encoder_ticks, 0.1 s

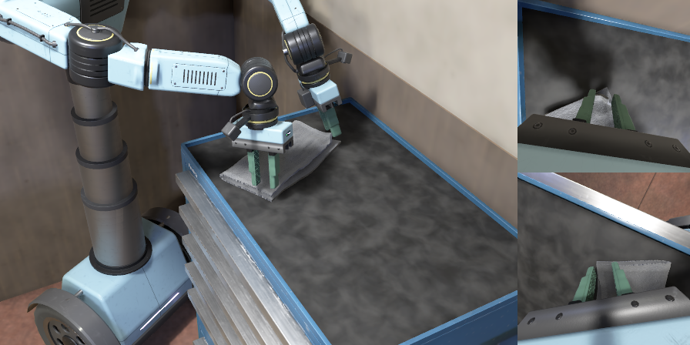R joints 83 7 -94 44 -103 79 -57, 625 -116 42, 17 -13 -98, -98 -14 -15, 30. L joints 88 10 -107 53 -100 68 -79, 642 130 42, 31 15 -94, 78 -61 16, 30. Torso joints 391. Camera 1172 -936 797, -45 66 -60, 83 56 0
2994,2123,977,2552,872,2949,1397,30,3051,2165,829,2646,907,2823,1151,30,391

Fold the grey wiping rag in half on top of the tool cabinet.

2995,2123,977,2553,871,2949,1400,32,3051,2165,829,2646,908,2824,1149,33,391
